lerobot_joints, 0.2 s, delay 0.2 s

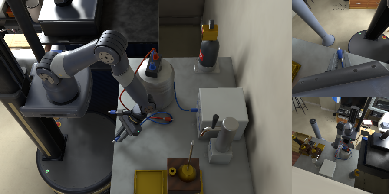R joints 15 59 96 145 -63 -21, 330 -192 809, -58 -37 -72, -54 84 0, 16. Torso joints 519. Base. Camera 534 -818 2097, -6 55 -83, 100 4 -4
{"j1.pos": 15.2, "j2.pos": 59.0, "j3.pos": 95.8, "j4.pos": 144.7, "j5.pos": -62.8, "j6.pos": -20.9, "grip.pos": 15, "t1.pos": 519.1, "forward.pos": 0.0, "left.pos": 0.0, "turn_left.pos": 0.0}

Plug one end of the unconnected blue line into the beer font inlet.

{"j1.pos": 17.8, "j2.pos": 45.1, "j3.pos": 95.9, "j4.pos": 148.2, "j5.pos": -66.1, "j6.pos": -42.2, "grip.pos": 0, "t1.pos": 519.1, "forward.pos": 0.1, "left.pos": 0.0, "turn_left.pos": 0.0}
